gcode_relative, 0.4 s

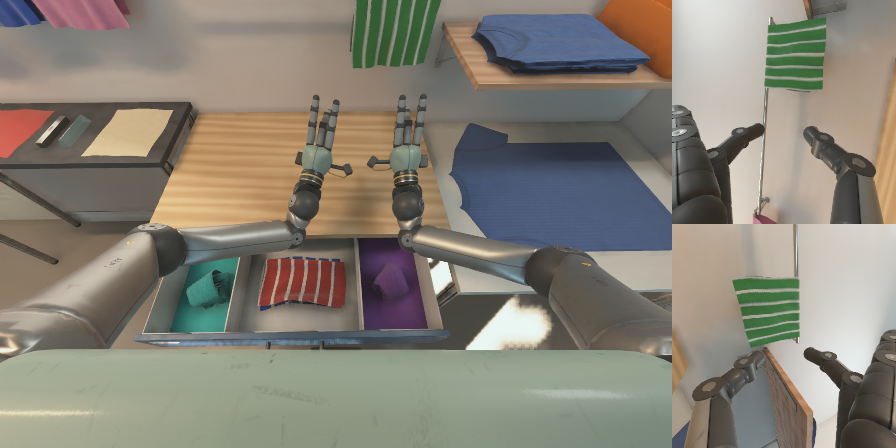R 712 -170 1036, 91 4 42, -42 1 91, 45, tips 0 -32 145, 23 103 129, 0 31 147, -23 102 129. L 711 20 1027, 89 -26 38, 40 0 -92, 45, tips 0 32 145, 23 -101 131, 0 -30 147, -23 -103 129. Base. Head 0 57. Camera 126 -1 1450, 54 0 -84, 0 -100 0

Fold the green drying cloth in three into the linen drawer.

T1 G91 G1 X-0.3 Y-0.3 Z0.2 A0.0 B0.0 C0.0 S44.8
T2 G91 G1 X-0.3 Y-0.3 Z0.2
M100 (base) 92.4 -43.7 -0.2
